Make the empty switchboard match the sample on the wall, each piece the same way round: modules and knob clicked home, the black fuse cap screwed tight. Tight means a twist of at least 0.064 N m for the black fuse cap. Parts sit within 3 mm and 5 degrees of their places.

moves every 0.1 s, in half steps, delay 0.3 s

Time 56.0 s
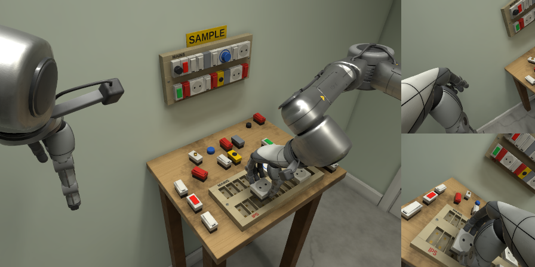C537 R535632366497600498444499583040t514521634i525577635m506578635r489578631e605572413 L447573321500600500556500417103t509510633i525388635m506387635r489387631e440558224

R501528498t502533490
R503522499t501533490
R504522500t501533490
R504522497t501533490
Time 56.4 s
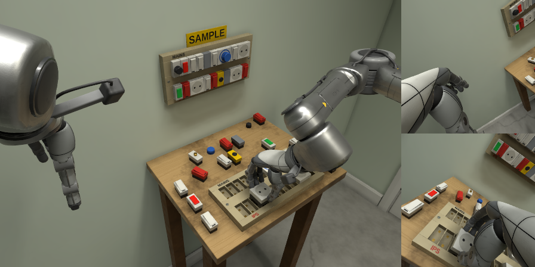C537 R535637366494600497444499583040t514521634i525577635m506578635r489578631e608576413 L447573321500600500556500417103t509510633i525388635m506387635r489387631e440558224

R503524499t501533490
R503526499t501532490
Rt501533490
Rt503533490m500491498
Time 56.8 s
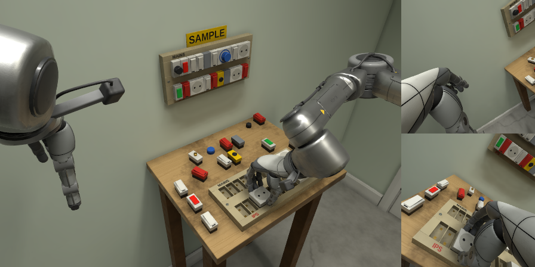C537 R535640366493600497444499583040t514521634i525577635m506578635r489578631e608579413 L447573321500600500556500417103t509510633i525388635m506387635r489387631e440557224

Rt503533491
Rt503533491
Rt502526494i499486497m500493498r500497500
R504508497t501509499i500495500m500498500r500499500
R504500497t500499500i500501500m499500500r500501500
R504498497m500501500
R504494497t500499500r500501500
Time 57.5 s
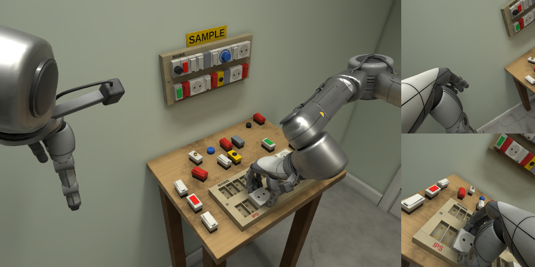C537 R535641366493600497444498583040t514521634i525577635m507577635r489578631e608579413 L447573321500600500556500417103t509510633i525388635m506387635r489387631e440558224

R503476499i500501500m500501500r500501500
R501454503t500498500i500502500m500502500r500503500
R493450510t499495500i500507500m500506500r500506500
R487458516t499494500i500508500m500507500r500508500
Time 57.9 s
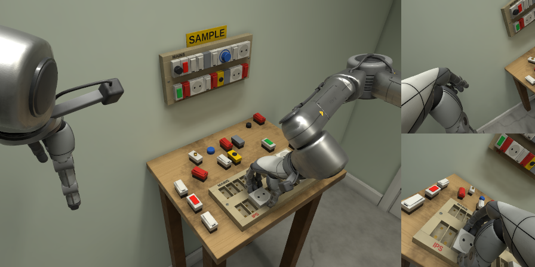C537 R535641366494600497444499583045t513519634i525579635m507580635r489579631e608579413 L446573321500600500556500417103t509510633i525388635m506387635r489387631e440558224

R489476512t499496500
Rt500499500m500503500
R503498499
hold
